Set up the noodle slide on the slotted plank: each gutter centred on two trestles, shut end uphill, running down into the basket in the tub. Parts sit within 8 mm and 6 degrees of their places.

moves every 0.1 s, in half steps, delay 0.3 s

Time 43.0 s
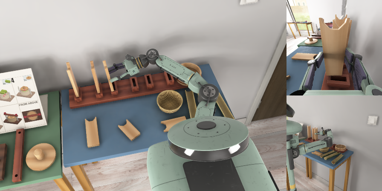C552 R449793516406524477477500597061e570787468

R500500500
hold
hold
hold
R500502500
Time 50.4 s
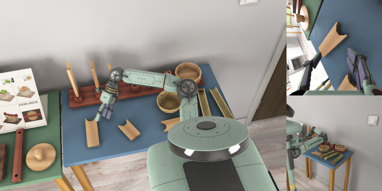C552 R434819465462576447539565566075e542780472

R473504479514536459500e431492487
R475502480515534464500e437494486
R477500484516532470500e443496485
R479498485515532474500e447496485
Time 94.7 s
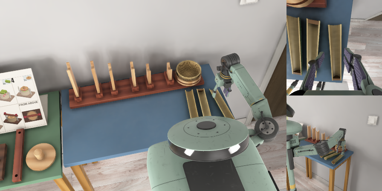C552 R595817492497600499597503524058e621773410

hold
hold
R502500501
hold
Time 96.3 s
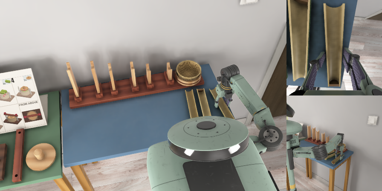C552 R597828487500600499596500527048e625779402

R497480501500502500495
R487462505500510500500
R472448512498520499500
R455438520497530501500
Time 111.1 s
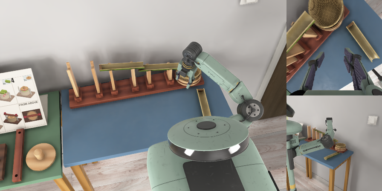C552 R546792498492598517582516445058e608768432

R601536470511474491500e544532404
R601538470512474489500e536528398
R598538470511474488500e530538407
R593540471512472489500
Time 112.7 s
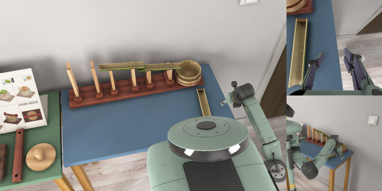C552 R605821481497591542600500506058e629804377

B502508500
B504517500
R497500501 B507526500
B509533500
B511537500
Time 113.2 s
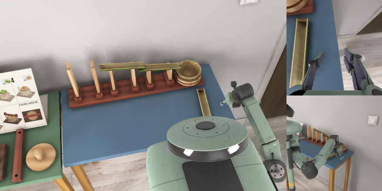C552 R603821481497591542600501506058e628804377

B511539500
B510538500
B509534500
B508528500
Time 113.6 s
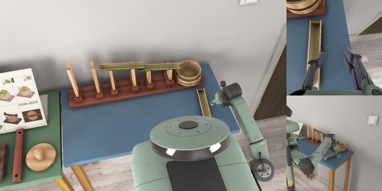C552 R589821482497591542600500506058e616804378

B506520500
B503512500
hold
hold
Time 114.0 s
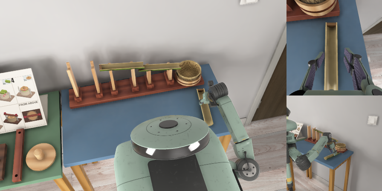C552 R575821484497591542600500506058e601804379

hold
hold
hold
hold
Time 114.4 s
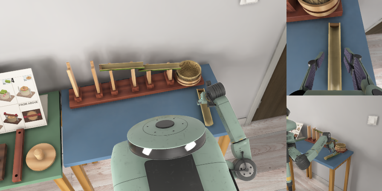C552 R573821484497591542600500506058e598803379

R500508500
R500516500
R502524501
R502528501501498498500
R500526500
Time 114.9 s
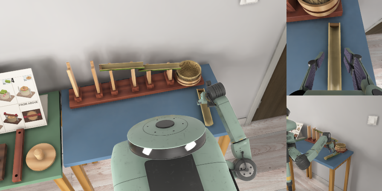C552 R573821484497591542600500506058e598804379

R500520500
hold
hold
hold
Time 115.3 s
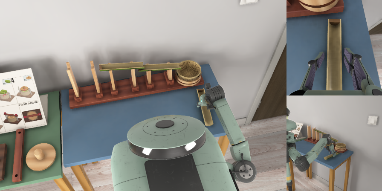C552 R573826484498591542600500507058e597807378

R497500501500500500481
R499502502
R500502500
hold
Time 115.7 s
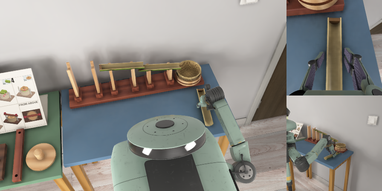C552 R573828484498591542600500507058e597808378

hold
hold
R500500500500500500494
hold
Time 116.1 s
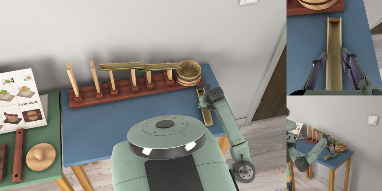C552 R573828484498591542600500506043e597808378

R500496500
R500486500
R494470501500498500500
R486452503500496500500
R471438504502490501500
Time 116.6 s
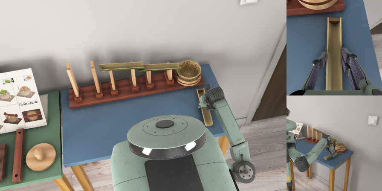C552 R573828484498591542600500507043e597808378

R452432506502482501500
R434428508502474501500
R423426510502470501500
R416426510503468502500
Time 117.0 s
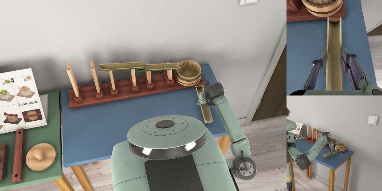C552 R570819484496590542600500510043e598803381

R413426510503468502500
R407430511503468502500
R404438512503466502500
R399450513503466502500
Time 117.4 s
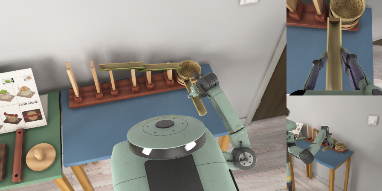C552 R555804486487590542596500529043e597794390

R396460513503468502500
R390464514503468502500
R392466513503468502500
R390468512503468502500
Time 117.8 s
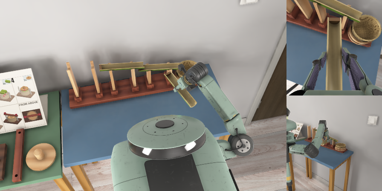C552 R536791488477589539586500551043e595786403

R392470513502468504500
R392470513502468504500
R390468514502468504500
R390468514503468502500
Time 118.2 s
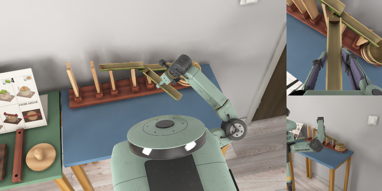C552 R513783491467588534572500570043e589779419

R390468512502468504500
R390470512502468504500
R389468513502468504500
R392468513502470504500
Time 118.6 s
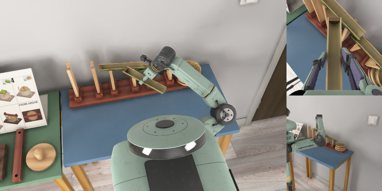C552 R490777493458587527554500584043e578773435

R390468512502470504500
R393470511502470504500
R390470512502468504500
R392468513502470504500
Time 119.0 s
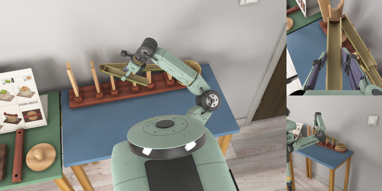C552 R467770496452586517533500594043e563768450

R392468513501470506500
R392470513501470506500
R393470514502470504500
R400474518501472503500
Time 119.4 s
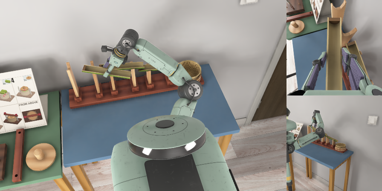C552 R444764498447585506511500599043e542764461

R417484525501478503500
R439498538501484503500
R462508549
R480512547502498501500
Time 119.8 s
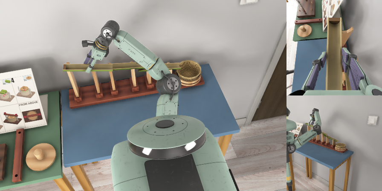C552 R422758500445584494489500599043e518760466

R491514535
R497510522
R498504513
hold
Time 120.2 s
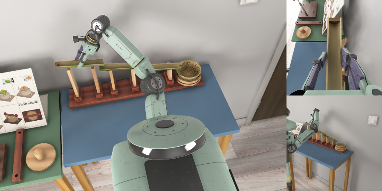C552 R412758509445583489481501598043e501760467

hold
hold
hold
R500500500
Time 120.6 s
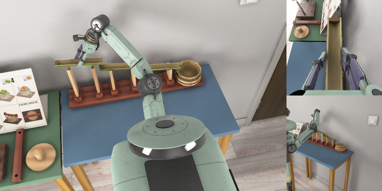C552 R412760512445583490481500598043e499760467

hold
R501502503
hold
R502500501
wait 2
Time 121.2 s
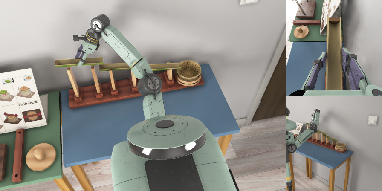C552 R412760512445583490481500598043e499760467

R500508500
R501516498
R501524498
R501528498
R500526500
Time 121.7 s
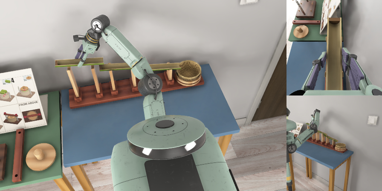C552 R412761512445583490482500598043e499761467

R500518500
R500510500
R502504501500500500515
hold
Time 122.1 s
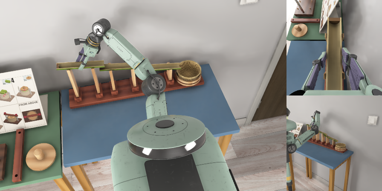C552 R412766512445583490482500598043e503764469

R500500500
hold
hold
hold
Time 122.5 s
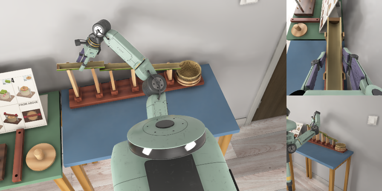C552 R412767512445583490481500598051e504765469

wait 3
R500494500
R501486498
R502474494
R502464487501498498500
R505454467502500494500
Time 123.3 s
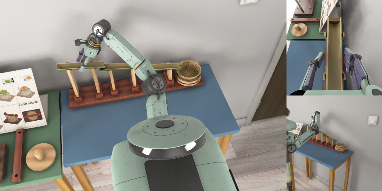C552 R412767512445583490481500598058e504765469

R510448444502500489524
R515446425504500483500
R517446415504500481500
R519454406502500480500
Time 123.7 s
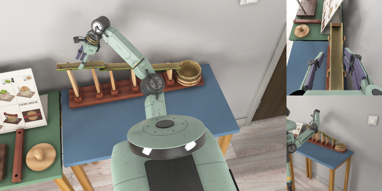C552 R413760509446584490481500598058e502760467

R519466406502500480500e502472480
R517484412504500481500e504486491
R516502421502500482500e507496497
R514512441500500486500e507500500
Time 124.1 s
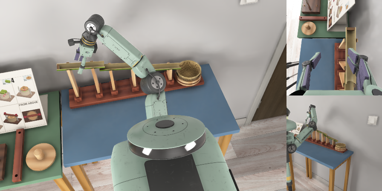C552 R416749492457590492481499598082e503751461

R509514462500498490500
R503510478
hold
R501502498498500499500
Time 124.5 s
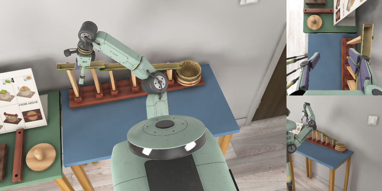C552 R420748476469595495482499598082e505749460

R500500500
hold
hold
hold
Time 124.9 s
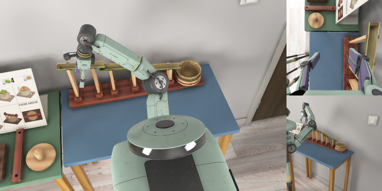C552 R420749473471595495481499598082e505749460

hold
hold
hold
hold
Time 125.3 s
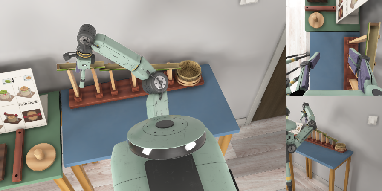C552 R420749473471596494481500598082e505749460

hold
hold
hold
hold
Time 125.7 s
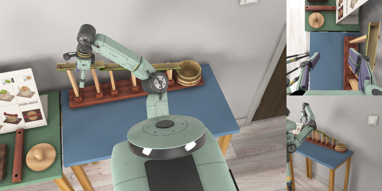C552 R420749473471596494481500598082e505749460

done
